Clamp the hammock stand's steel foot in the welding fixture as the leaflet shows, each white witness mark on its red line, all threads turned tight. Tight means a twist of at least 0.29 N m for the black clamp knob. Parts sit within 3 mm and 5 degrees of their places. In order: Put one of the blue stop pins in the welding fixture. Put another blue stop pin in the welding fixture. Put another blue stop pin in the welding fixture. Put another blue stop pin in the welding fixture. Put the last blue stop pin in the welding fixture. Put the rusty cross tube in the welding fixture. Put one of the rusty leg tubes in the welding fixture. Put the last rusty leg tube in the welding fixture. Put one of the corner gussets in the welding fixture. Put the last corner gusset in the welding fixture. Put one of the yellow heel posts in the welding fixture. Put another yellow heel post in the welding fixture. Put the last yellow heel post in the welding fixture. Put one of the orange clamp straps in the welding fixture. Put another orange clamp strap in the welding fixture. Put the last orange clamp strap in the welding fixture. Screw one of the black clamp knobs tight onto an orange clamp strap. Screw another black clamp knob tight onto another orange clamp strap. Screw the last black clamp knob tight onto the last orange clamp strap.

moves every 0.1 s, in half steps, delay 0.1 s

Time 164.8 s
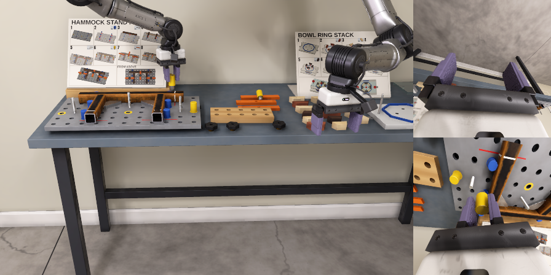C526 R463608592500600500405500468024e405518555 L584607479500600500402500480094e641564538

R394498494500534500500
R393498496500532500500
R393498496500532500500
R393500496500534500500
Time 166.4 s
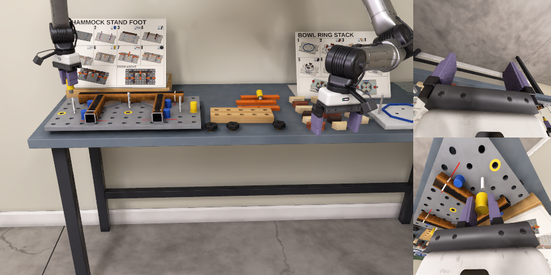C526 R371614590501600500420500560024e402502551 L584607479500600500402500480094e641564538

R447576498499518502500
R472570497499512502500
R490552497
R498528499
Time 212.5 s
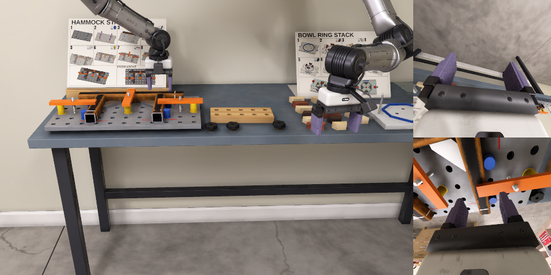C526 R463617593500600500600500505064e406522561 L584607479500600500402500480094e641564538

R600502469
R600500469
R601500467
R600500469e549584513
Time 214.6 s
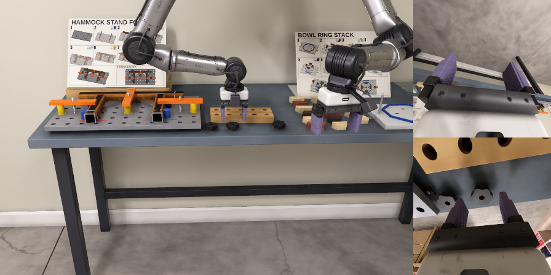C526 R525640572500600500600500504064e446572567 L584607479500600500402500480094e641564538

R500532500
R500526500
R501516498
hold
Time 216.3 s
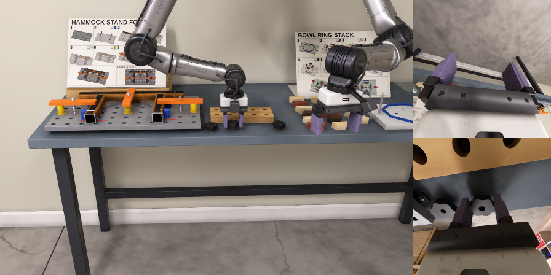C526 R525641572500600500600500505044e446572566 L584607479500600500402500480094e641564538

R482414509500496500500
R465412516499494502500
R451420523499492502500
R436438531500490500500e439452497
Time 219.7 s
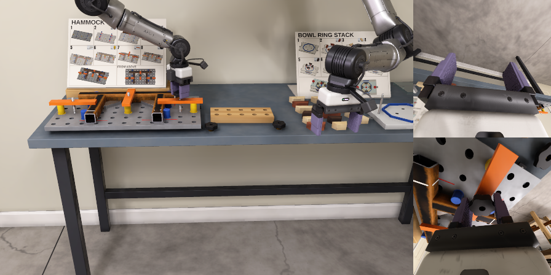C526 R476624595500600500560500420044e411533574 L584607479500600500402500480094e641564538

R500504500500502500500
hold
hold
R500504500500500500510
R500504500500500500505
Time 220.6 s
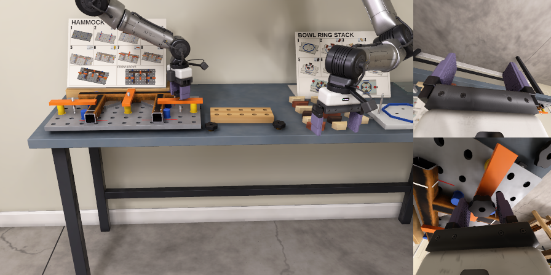C526 R476625595500600500560500420049e411534574 L584607479500600500402500480094e641564538

R539498515500498500500
R523498525500492500500
R493498519500486500500
R453500483500482500500
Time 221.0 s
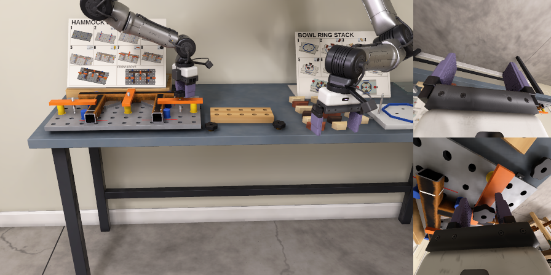C526 R480624599500600500564500423049e413536577 L585607479500600500402500480094e641564538

R432500448500482500500
R455500447501482503500
R498500472501482503500
R545500522500482500500
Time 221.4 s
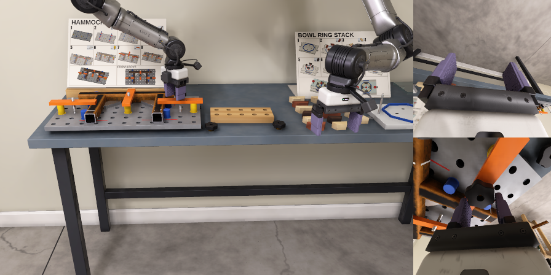C526 R473624590500600500574500433049e409531569 L584607479500600500402500480094e641564538

R558500560500482500500e529548541
R536500558501482498500
R496500527501482498500
R460502473500482500500
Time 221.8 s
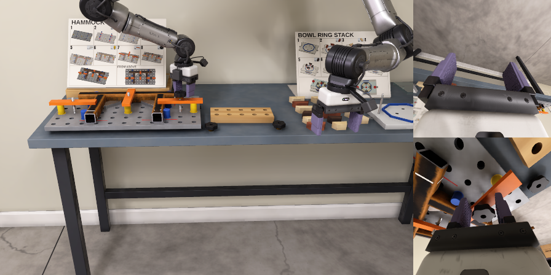C526 R479624600500600500583500444049e413536574 L585607479500600500402500480094e641564538

R450500433500482500500
R471500437499482502500
R507500472499482502500
R535500533500482500500
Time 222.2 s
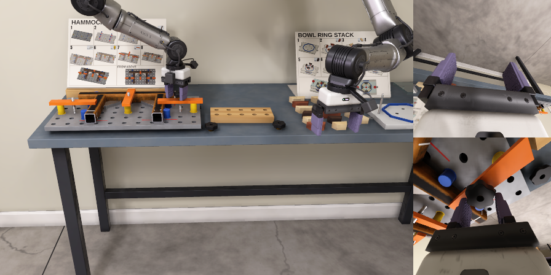C526 R474624589500600500590500456049e410533567 L584607479500600500402500480094e641564538

R540500573500482500500
R519500565501482498500
R489500526501482498500
R467500463500482500500
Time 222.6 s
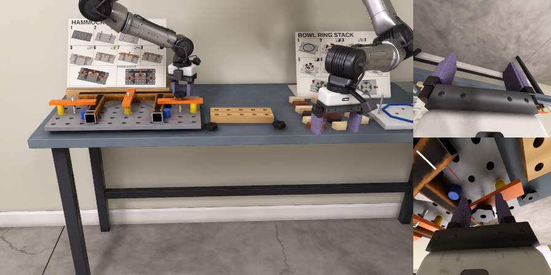C526 R477625600500600500595500469049e412536573 L585607479500600500402500480094e641564538

R469500422500482500500e485474441
R489500432499482502500
R514500476499482502500
R524500541500482500500
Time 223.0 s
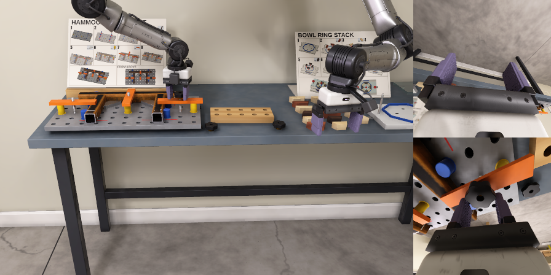C526 R476625589500600500598500483049e411535565 L584607479500600500402500480094e641564538

R518502580500482500500
R500500567501484498500
R482500522501484498500
R480500454500482500500
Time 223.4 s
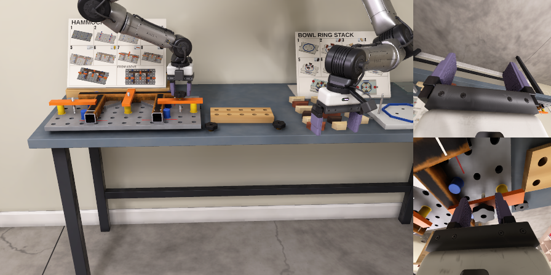C526 R476625600500600500600500496049e412536570 L585607479500600500402500480094e641564538

R492500416499482502500
R508500430499482502500e500502460
R520500481499482502500
R514500545500482500500
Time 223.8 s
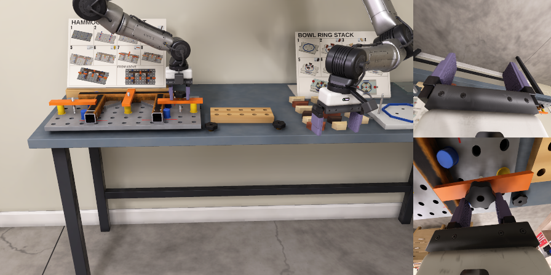C526 R477625589500600500599500510049e412537564 L584607479500600500402500480094e641564538

R494500584500482500500
R482500564501484498500
R476500517501484498500
R493500452500482500500
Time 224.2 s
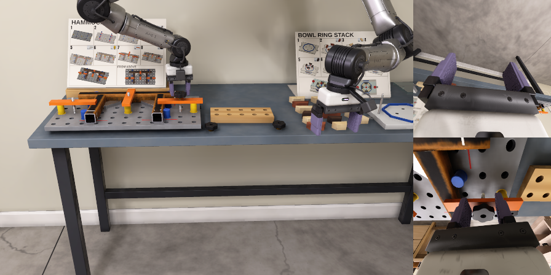C526 R474625600500600500597500523050e412536567 L585607479500600500402500480094e641564538

R516500419500482500500
R526500435499482502500
R525500486499482502500
R501500547500482500500e509514513
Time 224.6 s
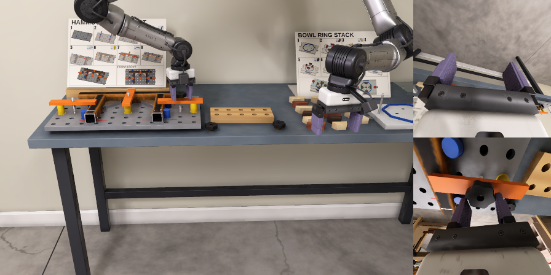C526 R479625590500600500593500537049e413538563 L584607479500600500402500480094e641564538

R473502578500482500500e498500521
R465500558501482498500e492488512
R472500511501482498500
R505500453500482500500
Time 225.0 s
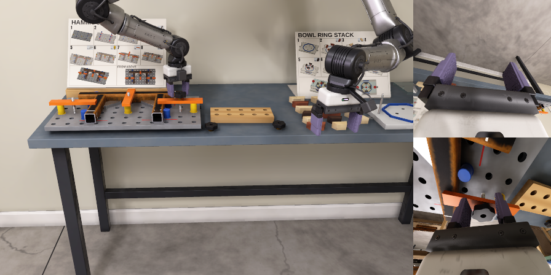C526 R473625599500600500587500550049e412536565 L584607479500600500402500480094e641564538

R539500426500482500500
R543500445499484502500
R528500494499482502500
R487500545500482500500
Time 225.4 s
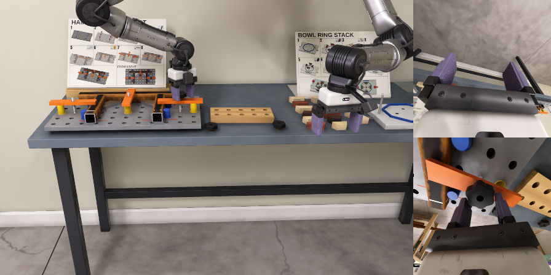C526 R480625591500600500579500561049e414540562 L584607479500600500402500480094e641564538

R451500567500482500500
R449500549503482499500
R472500502501482498500
R518500455500482500500e505504471
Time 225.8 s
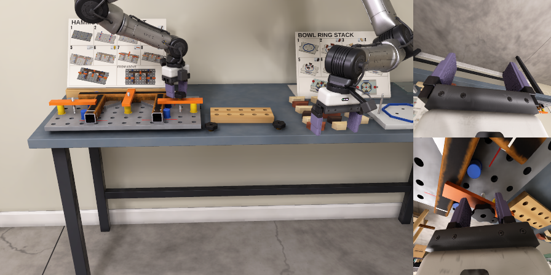C526 R472625598500600500570500572049e412536563 L584607479500600500402500480094e641564538

R557500439500482500500
R559500458498484499500
R529500501497484501500
R473500540500482500500
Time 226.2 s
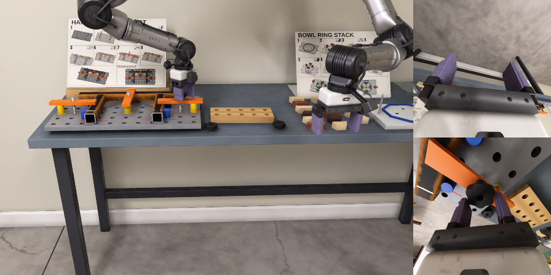C526 R481625592500600500560500580049e415542560 L585607479500600500402500480094e641564538

R434500552500482500500
R438500532502482501500
R472500493502482501500
R530500461500482500500
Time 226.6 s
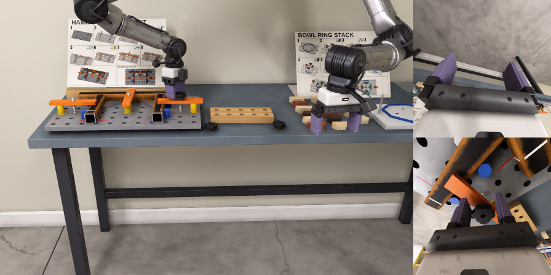C526 R471625597499600500548500588049e412536560 L584607479500600500402500480094e641564538

R573500456498482499500
R568500476498484499500e528548494
R528500507498482499500e518528500
R464500531500482500500
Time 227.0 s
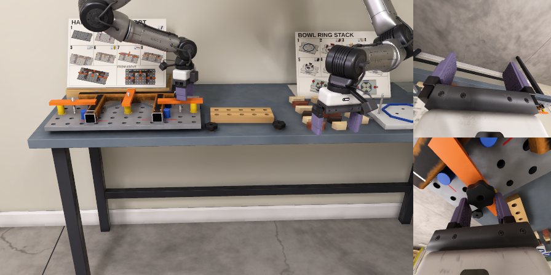C526 R482625593500600500537500593049e416542559 L585607479500600500402500480094e641564538

R421500533500482500500
R430500515502482501500
R467498490502484501500
R514500485500484500500
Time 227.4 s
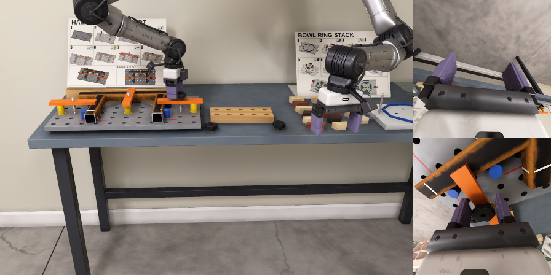C526 R470625595500600500522500598049e412536557 L584607479500600500402500480094e641564538

R543500494500484500500
R539500497500490500500
hold
hold
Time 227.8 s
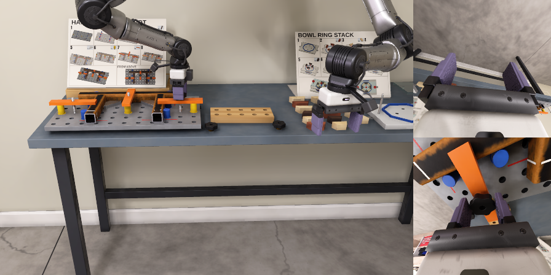C526 R476625594500600500514500599049e414540557 L585607479500600500402500480094e641564538

hold
R500502500500500500460
R500500500500500500460
R500500500500500500460
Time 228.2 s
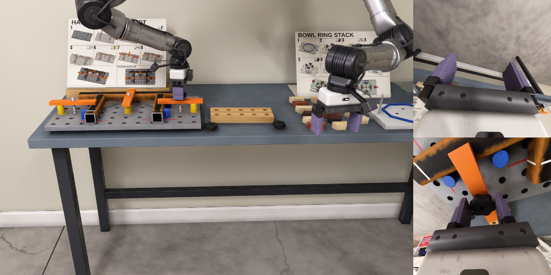C526 R476625595500600500514500599049e415540557 L584607479500600500402500480094e641564538

hold
R500500500500500500460
R500500500500500500490
R500500500500508500490
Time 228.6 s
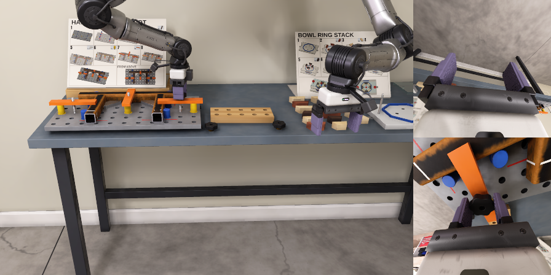C526 R476625595500600500514500599044e414540557 L584607479500600500402500480094e641564538

R500500500500546500490
R500500500500588500500e494492517
R500500500500610500500
R500500500500608500500
